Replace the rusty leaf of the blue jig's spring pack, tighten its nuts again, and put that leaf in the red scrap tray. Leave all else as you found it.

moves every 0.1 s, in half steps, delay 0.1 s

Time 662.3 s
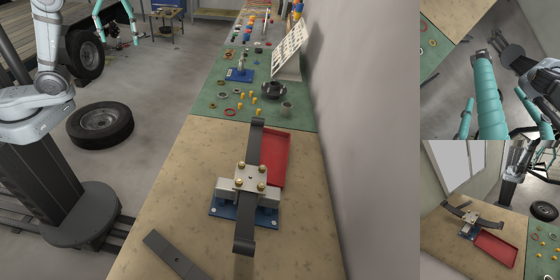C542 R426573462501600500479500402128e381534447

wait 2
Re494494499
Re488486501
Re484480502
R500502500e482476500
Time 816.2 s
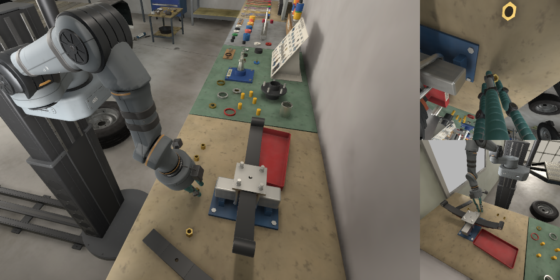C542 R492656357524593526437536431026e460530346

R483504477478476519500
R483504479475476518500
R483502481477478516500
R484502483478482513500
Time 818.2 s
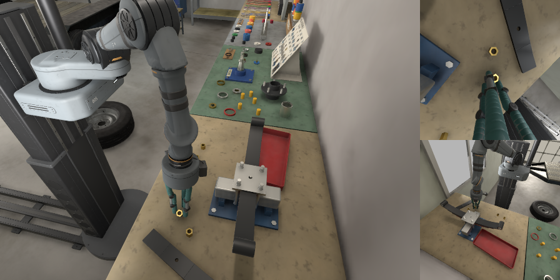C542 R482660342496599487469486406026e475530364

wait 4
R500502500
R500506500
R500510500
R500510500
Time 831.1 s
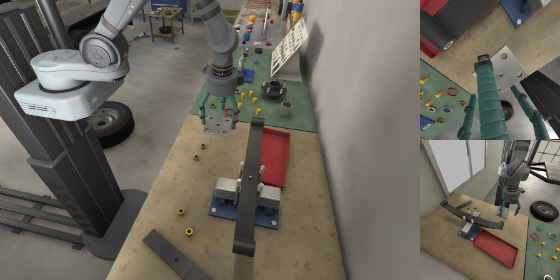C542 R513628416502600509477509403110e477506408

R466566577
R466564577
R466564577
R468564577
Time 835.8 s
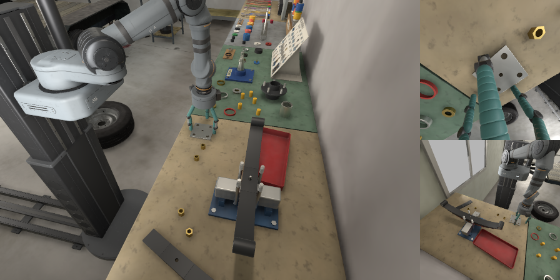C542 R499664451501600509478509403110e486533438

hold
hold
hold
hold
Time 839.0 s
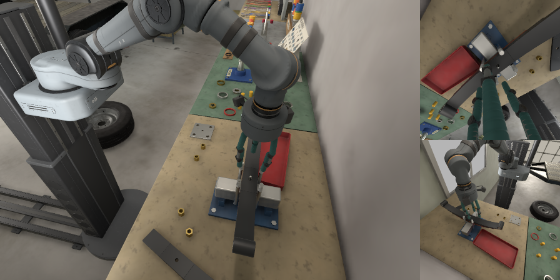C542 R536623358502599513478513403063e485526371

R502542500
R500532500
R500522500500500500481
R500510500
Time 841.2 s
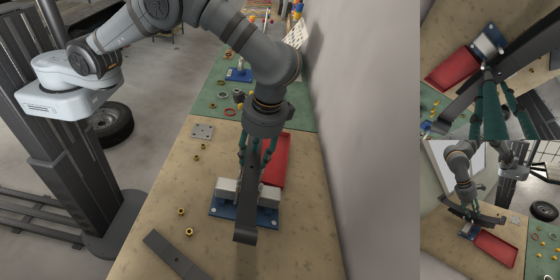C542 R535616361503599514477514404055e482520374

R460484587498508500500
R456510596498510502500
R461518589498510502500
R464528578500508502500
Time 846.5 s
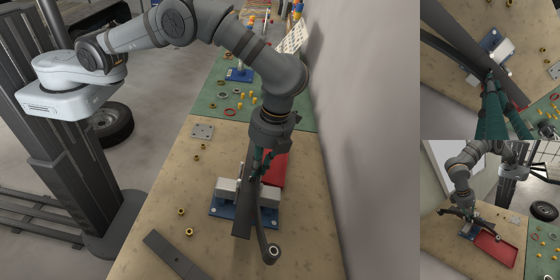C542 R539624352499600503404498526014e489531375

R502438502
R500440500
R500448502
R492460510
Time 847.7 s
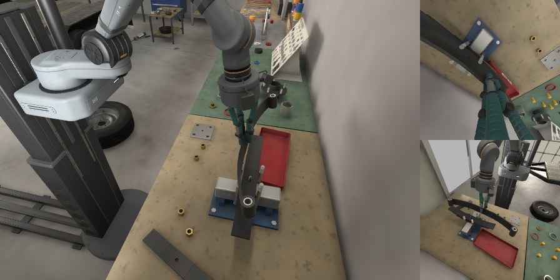C542 R529611375525596493409526533014e468502398

R472500549491504477500
R478506546491504477500
R477512544491506477500
R478520540489506478500
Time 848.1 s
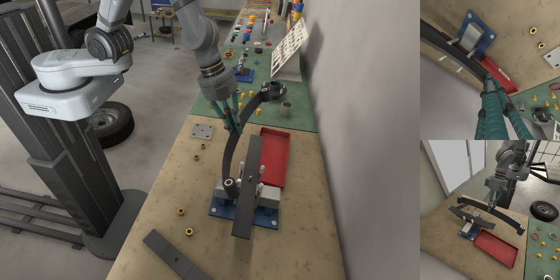C542 R524614384538591486415541534014e463499406

R480526537488504476500
R486530536490502476500
R487532534491502477500e537548528
R487534532489504478500e529564538
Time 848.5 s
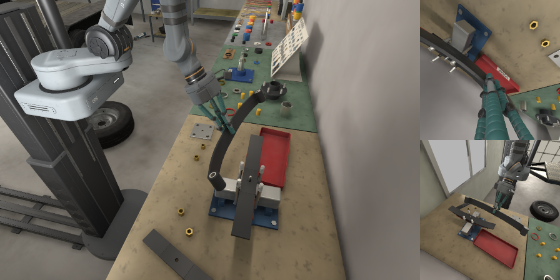C542 R520622392552582477426557535014e469502412

R482538537486506476500e520582545
R478542538489504480500
R479544534493502489500
R487546525497500495500
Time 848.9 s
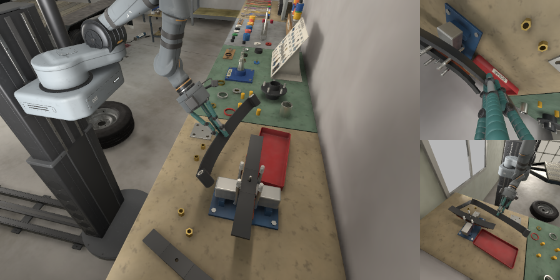C542 R515633400562572469436569533014e475519420

R492550518
R492552512
R494548508
R495542503
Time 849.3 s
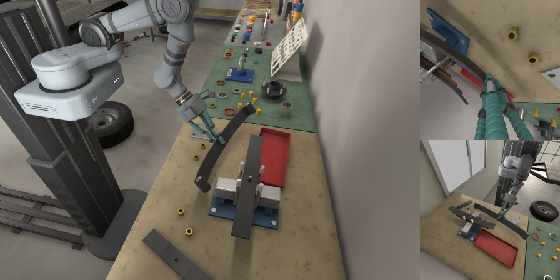C542 R514648403562572469436570533014e481538423

R497534503
R498524500
R498514500
R496506501
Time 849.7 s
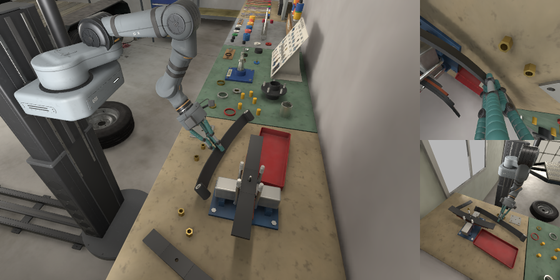C542 R514655403562572469436569532014e483545423

R496498501e457504510
Re455498510
Re453492511
R498492500497500495500
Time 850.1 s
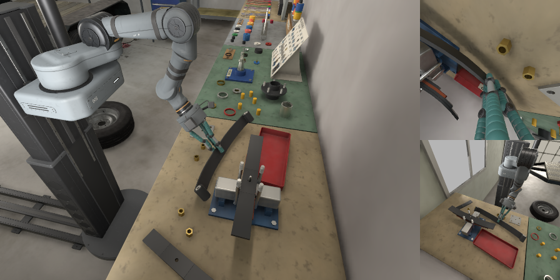C542 R514657403562572469436569532014e483547423

Re454492513
Re455488510
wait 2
R498494500
R498496500
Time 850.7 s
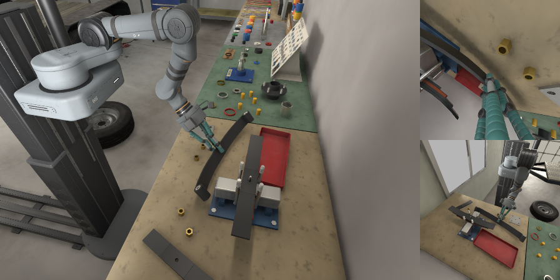C542 R514657403563571468436570532014e483547423

R498498500
R498500500
R498502500
R496502501
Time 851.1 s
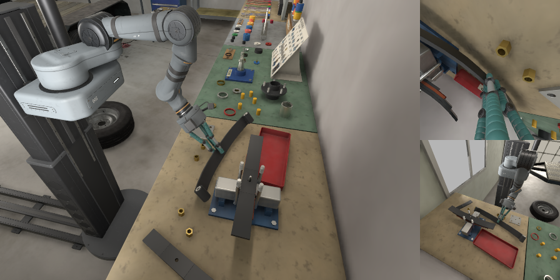C542 R514658403563571468436570532014e483549423

R496502501
R497502503
R498502502
R498502502
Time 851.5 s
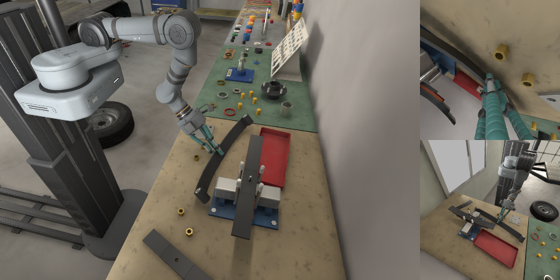C542 R514661403563571468436570532014e484552423

R498504500
R496504501499500496500
hold
hold
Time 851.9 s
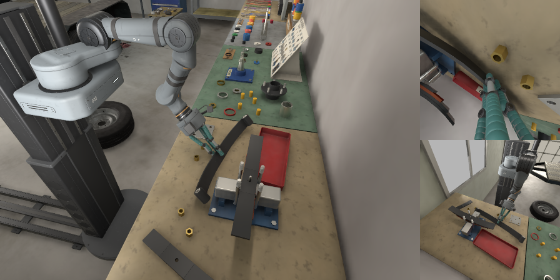C542 R514661403564569467438572531014e483554423

R498494500500500500500
hold
hold
hold
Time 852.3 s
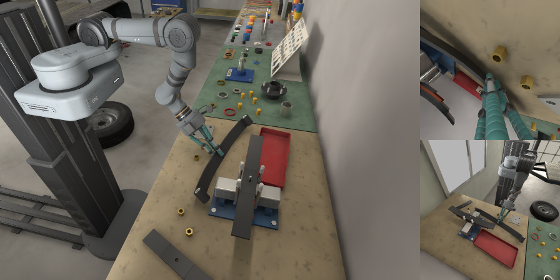C542 R514661403564570468438572531014e483554423

hold
hold
R496492501
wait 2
R500494500
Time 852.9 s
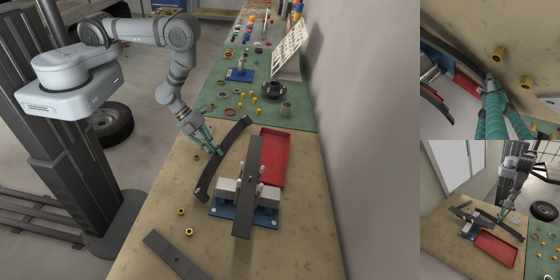C542 R513661403564570468437571531014e483553423

R496492501
hold
hold
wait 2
R500498500500500500510
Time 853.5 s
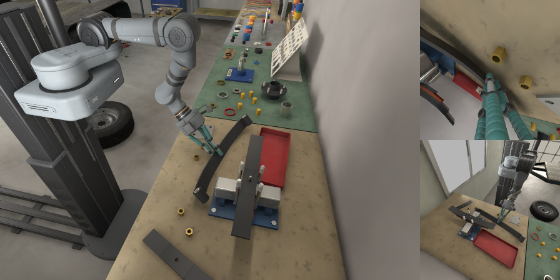C542 R513661404564570468437571531014e483553423

R500498500500500500507
hold
hold
R495504503500500498500
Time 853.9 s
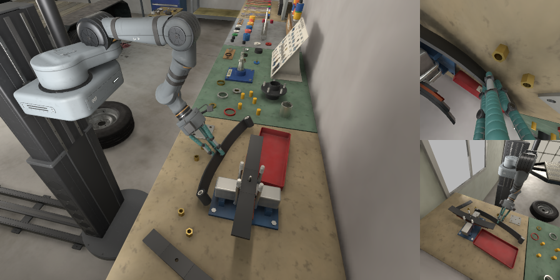C542 R514661403564570468437571531021e483553423

R493502504499500496500
R491500506496500491500
R489500507493500485500
R485500507492500481500
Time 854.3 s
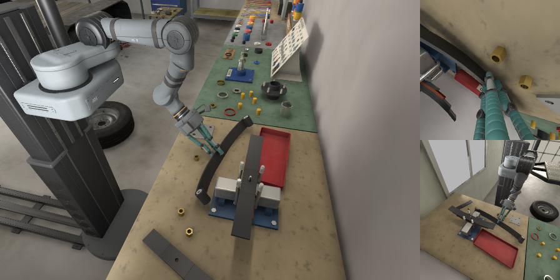C542 R513661404568566466441576529021e482555424

R485500507492500481500
R487500505492500483500
R489500505493500489500
R489498507496500493500
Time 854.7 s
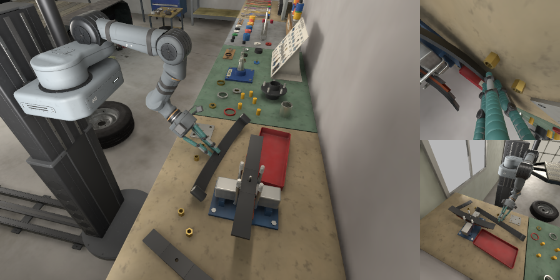C542 R509661405576554463452584524021e475567428

R491492506
R487490507
R483488508
R481484508500502500503
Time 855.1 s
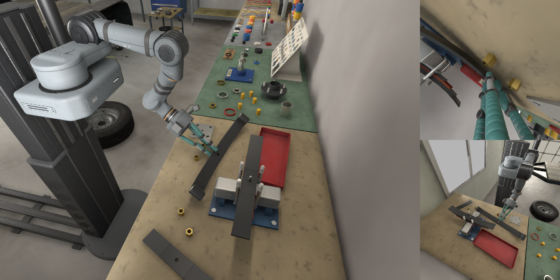C542 R507659407577552462453585523021e473567429

R478482511500502502500
R474480512501500504509
R472476513503500505500
R479480509503500505500
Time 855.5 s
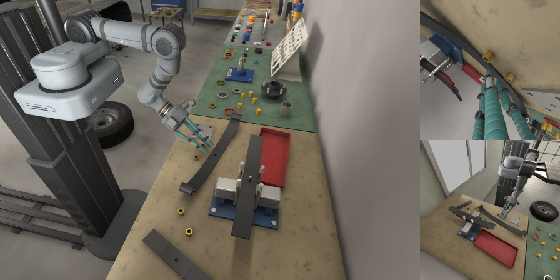C542 R501654410575555463451584525030e471561432

R491490504
hold
hold
hold
R505484493501500504500
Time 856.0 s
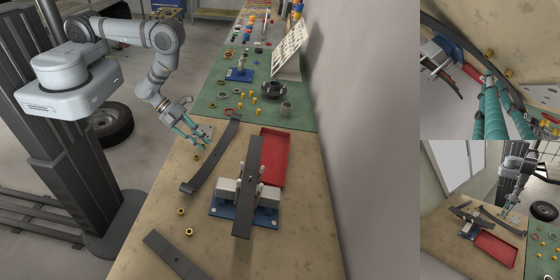C542 R500653410574556463450583525030e471559432

R509466486504500509500
R516458480511500520500e523402464
R519458475515500529500
R517458474515500531500
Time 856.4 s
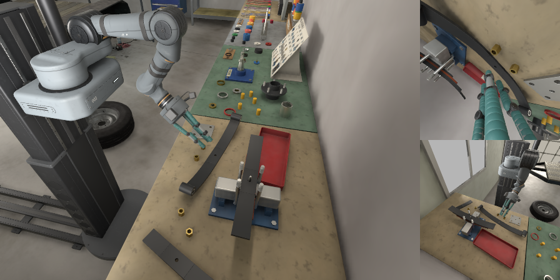C542 R502647408570563465444578528030e474547427

R509472484511498522500
R503488495
Re438480518
hold
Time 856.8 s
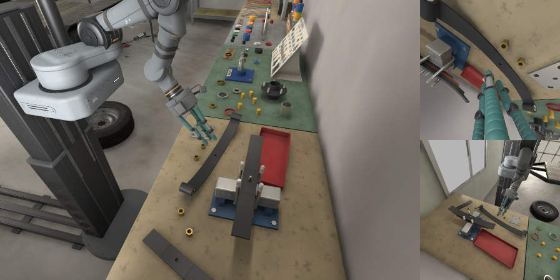C542 R504641404559576471433566534030e476528421

Re432486526
R503496495501500504533
R514478480508500519500
R523462464516500533500
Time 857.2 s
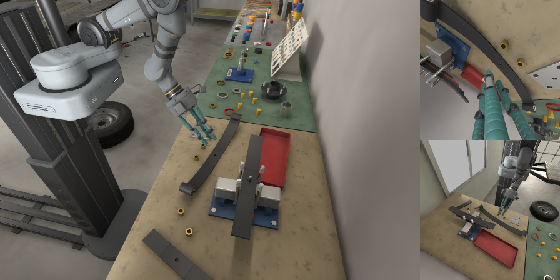C542 R504641404558576471432565534030e476527421

R525458455520500541500e426406490
R525460457519500539500e420446502
R521450466519498537500e457468489
R521450465519498539500e505478468
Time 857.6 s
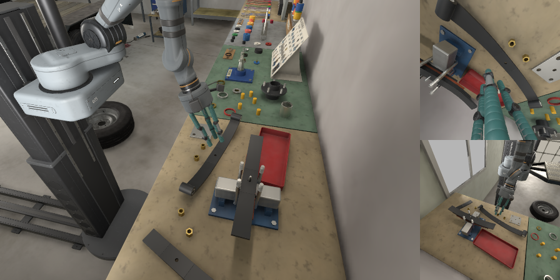C542 R510633395537591481419542541040e465510418

R526460451518490543500
R531462446518476543500
R531464454513450532500
R528472461506426519500
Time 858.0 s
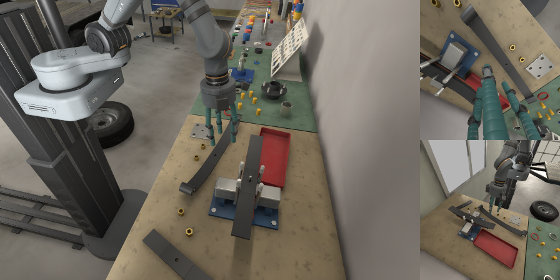C542 R516623386508600496407509535063e471508408

R530480460503416505500
R533486456503414495500
R536492451505412493500
R536496451505412493500
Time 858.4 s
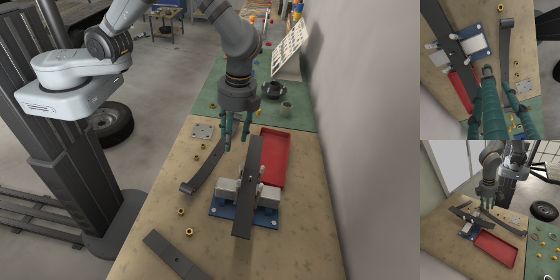C542 R523618376502600501403502476063e477511397

R536500453506414492500
R536502453506414492500
R536504451509414494500
R534506453509420494500
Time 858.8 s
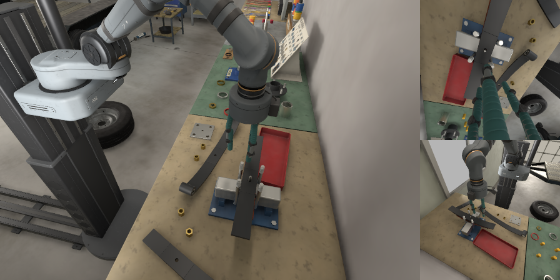C542 R530617366504600506438508422063e481516385

R525514466505444497500
R516518480503472497500
R507512494502490498500
hold
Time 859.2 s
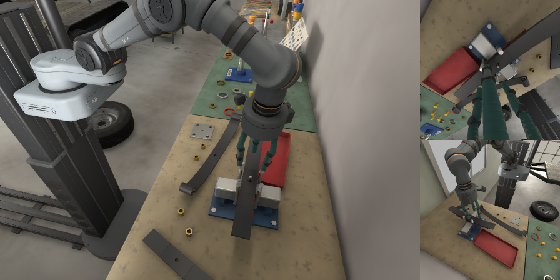C542 R536620358502599513477513404063e485525374

hold
hold
R502510500
R502520500
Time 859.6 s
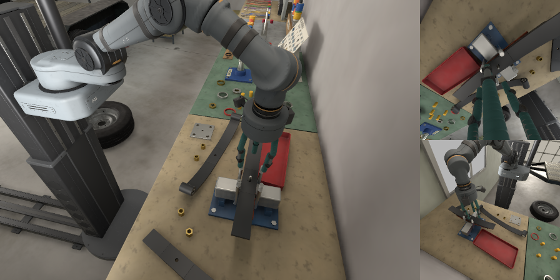C542 R536620357503599513478513403063e485526374

R502530500
R500536498
R500536500
R500534500
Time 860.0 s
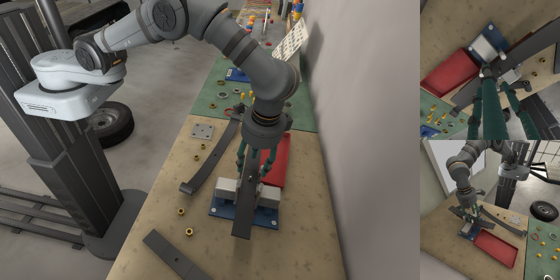C542 R536627357503599513478513403063e487530373

R500528500
R500518500500500500485
R500508498
R500502498
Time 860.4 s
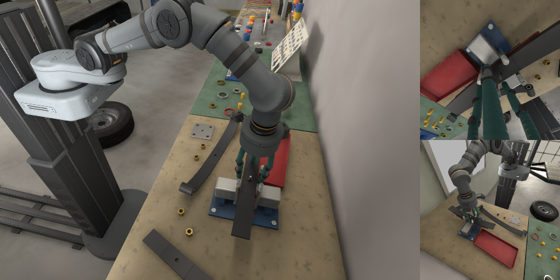C542 R536632357503599513478513403060e488532373

hold
hold
hold
hold
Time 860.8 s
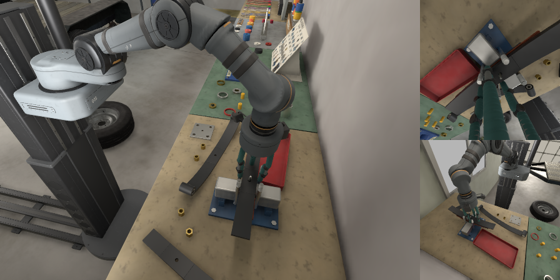C542 R536632358503599513477513404054e488532373

hold
R501490496
R501474496
R501458496
R500450498
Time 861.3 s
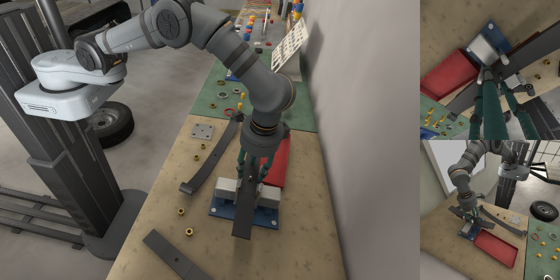C542 R536631357503599514478514404053e488531373

R500450498498500498504
R498446498
R494444501498500500500
R487448505
